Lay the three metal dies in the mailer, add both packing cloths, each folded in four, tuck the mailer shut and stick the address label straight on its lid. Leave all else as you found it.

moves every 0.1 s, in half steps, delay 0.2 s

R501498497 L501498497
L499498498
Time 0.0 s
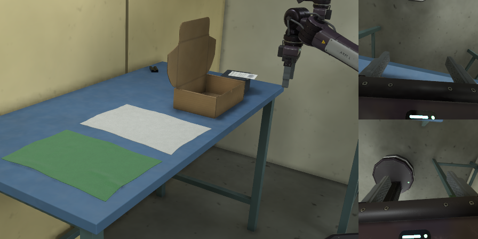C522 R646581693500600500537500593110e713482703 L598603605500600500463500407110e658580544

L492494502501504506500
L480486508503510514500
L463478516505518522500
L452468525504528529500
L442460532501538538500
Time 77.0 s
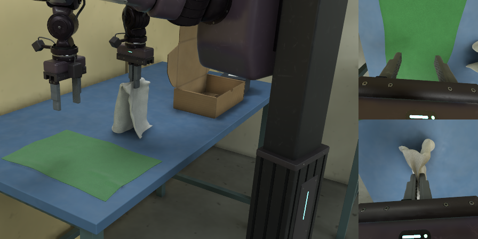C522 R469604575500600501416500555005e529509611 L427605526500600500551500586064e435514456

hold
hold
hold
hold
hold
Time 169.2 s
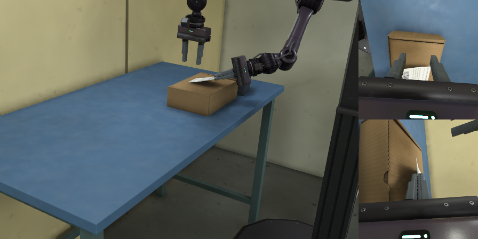C522 R540616649405526485471406517000e638543701 L515596629498600502414497551047e511495561

hold
hold
hold
hold
hold
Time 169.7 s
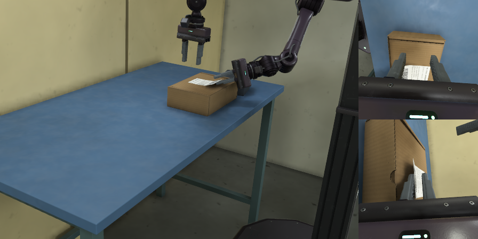C522 R540617649405527485470406518013e638544699 L515596629498600502414497551047e511495561

hold
hold
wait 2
R529492503e508492512
R555484510501500502527e523482524
R569474521
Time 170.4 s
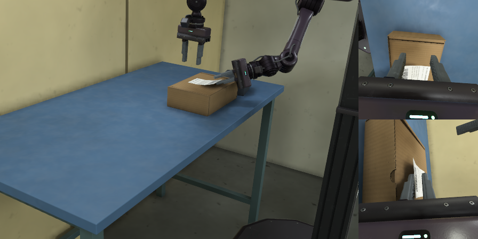C522 R541617649405527485470406518013e638544699 L515596629498600502414497551047e511495561

R575466532
R576460544
R577458550
R575456554
R572460549e544440534
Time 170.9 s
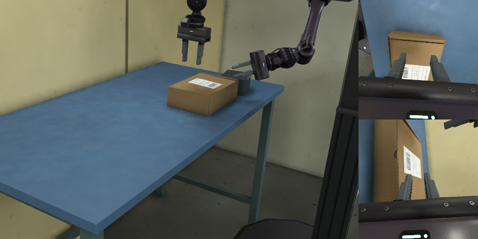C522 R560609658405527486471406517030e649535708 L515596629498600502414497551047e511495561

R544474529
R513490507
hold
hold
hold
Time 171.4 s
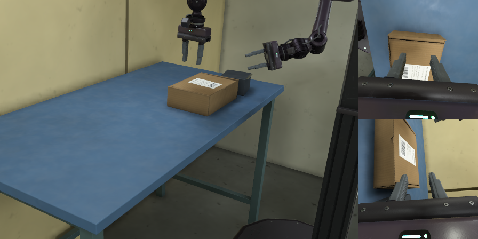C522 R572602667405527485471406517040e659524715 L515596629498600502414497551047e511495561

hold
L515518524
L524538551500502500500
L529546561
L527544562500502500500
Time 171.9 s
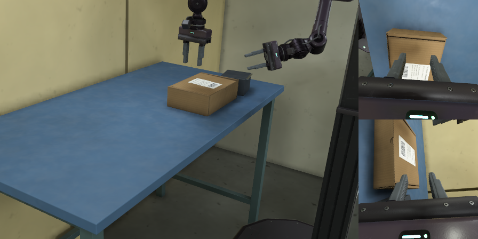C522 R572602666405527485471406517040e659524715 L517599632498600502414497551047e511496563

L528542560
L527542558501502502500
R503498496 L526544556501504502500
L525542553
L518538536
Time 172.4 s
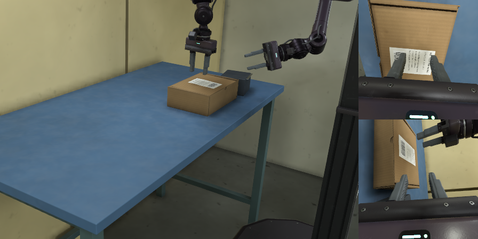C522 R572602667405527485471406517040e659524715 L524612650498600501415498553047e518506582

L508532516e524516528
L504530503e516510519
L501526497e513514512
L500516496
hold
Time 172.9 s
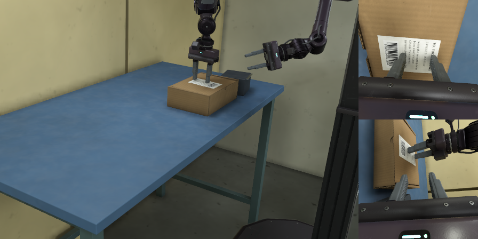C522 R572602667405527485471406517040e659524715 L527621657498600501416497554047e526512593

hold
hold
L501496497
L504488495
L516486487
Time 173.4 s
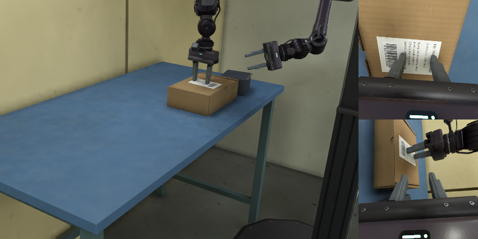C522 R572602667405527485471406517040e659524715 L527622657498600501416497554047e526513594

L529494478
L522506482
L509514491
L501510497
hold
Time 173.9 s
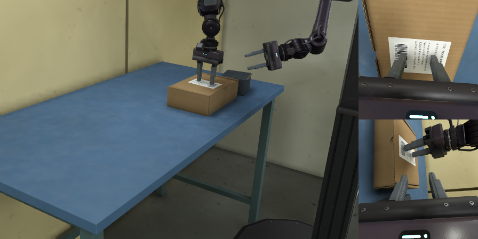C522 R572602667405527485471406517040e659524715 L531622654497600501416497554047e524513591

hold
L499494498
L503488496
L515488490
L528496479
L522506482
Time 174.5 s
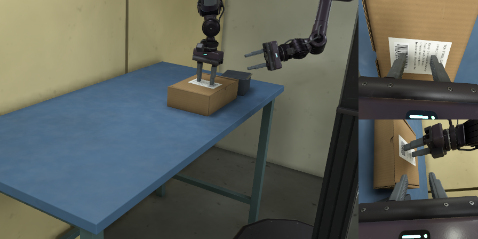C522 R572602667405527485471406517040e659524715 L531621654498600501416497554047e524513591

L510514493
L499510498
L499504498
hold
hold
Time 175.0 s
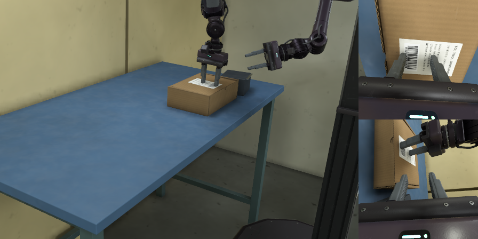C522 R572602667405527485471406517040e659524715 L535622652498600501416497554047e524514589

L499480498
L497456495
L486444482e476464479
L475444464e469462462
L465446448e466462448
L457448439e467462436
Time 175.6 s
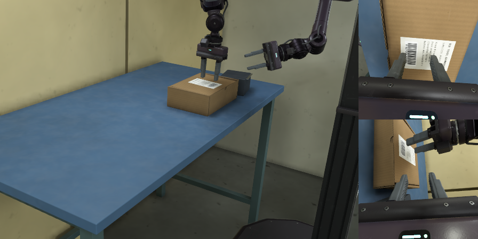C522 R572602667405527485471406517040e659524715 L534615650498600501416497554047e521509586

L452450437e473464438
L452450437e477464433
L454450436e481462433
L457454441
L474472462
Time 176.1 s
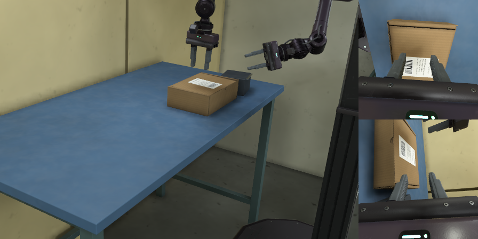C522 R572602667405527485471406517040e659524715 L522601635497600502416497554047e512499569

hold
hold
hold
hold
hold
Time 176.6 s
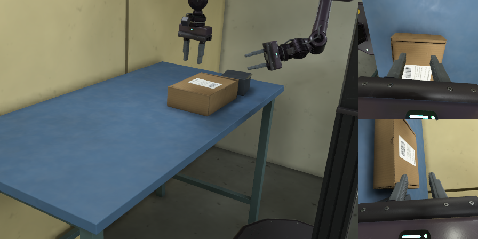C522 R572602667405527485471406517040e659524715 L516595627498600502416497554047e511494559

hold
hold
L501498497
hold
hold
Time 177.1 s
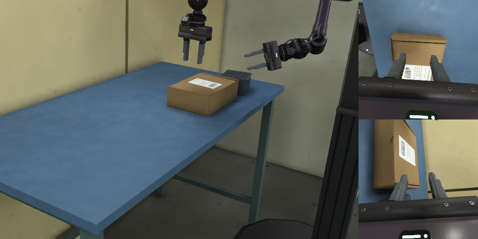C522 R572602667405527485471406517040e659524715 L516595627498600501416497554047e511494560

hold
hold
hold
hold
hold
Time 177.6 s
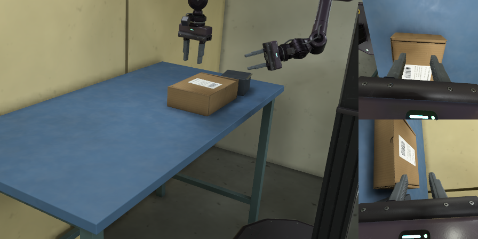C522 R572602667405527485471406517040e659524715 L516595627498600501416497554047e511494560

hold
hold
hold
hold
hold
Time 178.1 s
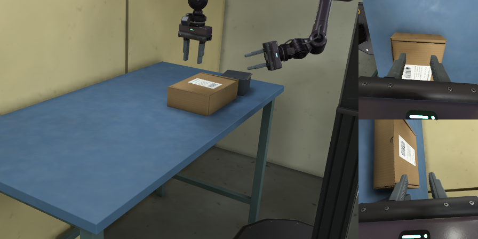C522 R572602667405527485471406517040e659524715 L516595627498600501416497554047e511494560

done
